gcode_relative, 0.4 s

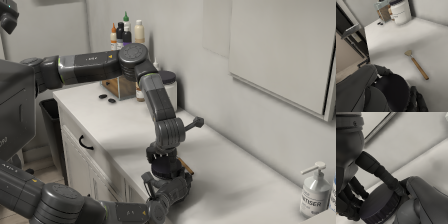R 499 197 48, -46 86 -20, 87 49 10, 96, tips 15 -13 122, 23 100 126, 4 98 126, -13 96 122, -28 104 102. L 505 199 83, 15 14 -98, 68 -74 0, 88, tips 3 -2 125, 25 -104 124, 7 -107 124, -14 -104 121, -28 -96 107. Camera 780 -892 811, -22 87 -43, 97 24 -1

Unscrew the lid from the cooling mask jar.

T1 G91 G1 X5.7 Y-2.5 Z0.3 A0.0 B0.0 C0.0 S82.4
T1 M100 (thumb) -1.2 0.4 0.6
T2 G91 G1 X-7.6 Y4.2 Z3.9 A0.0 B0.0 C0.0 S79.5
T2 M100 (thumb) -12.5 51.6 5.6
T2 M100 (index) 4.8 -36.3 -3.0
T2 M100 (middle) 2.0 -24.9 -0.5
T2 M100 (ring) -1.7 -8.0 -0.8
T2 M100 (little) 0.0 -0.7 -0.3
